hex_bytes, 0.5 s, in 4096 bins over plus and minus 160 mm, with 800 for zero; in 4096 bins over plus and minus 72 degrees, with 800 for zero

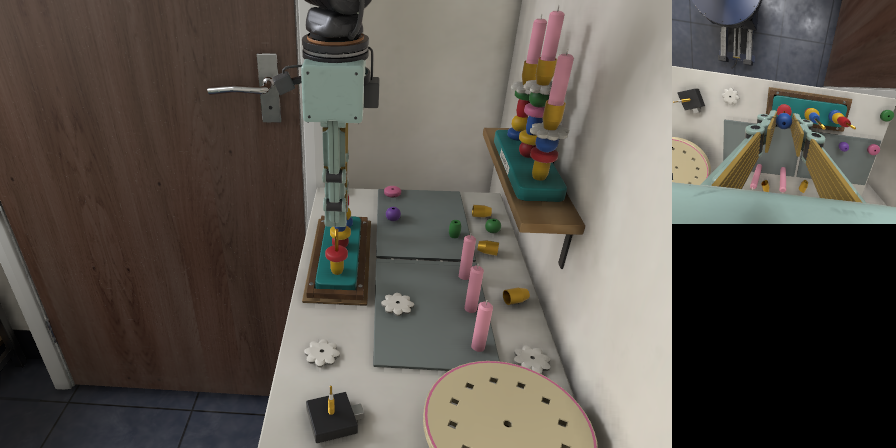R -3 437 731, 0 100 0, 8 0 100, 30. Base. Camera 599, 0 54 84, 100 1 0

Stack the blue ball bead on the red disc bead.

8047FC862800800800DCA800800800
